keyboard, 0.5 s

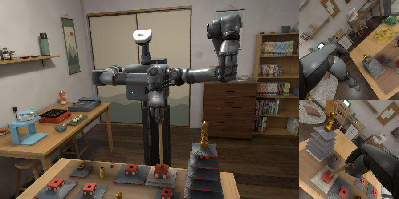R 34 350 868, 1 100 1, -4 1 -100, 5, tips 16 35 123, 24 58 124, 6 55 123, -14 43 56. L 290 136 795, 0 100 0, 35 0 94, 96, tips 17 13 122, 29 -106 123, 6 -107 125, -18 -107 121. Base. Camera 681, -1 28 96, 100 4 0

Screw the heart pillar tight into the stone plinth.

R> s1 e17 z5 thumb -4 -10 3 index 1 10 3 middle 0 5 2
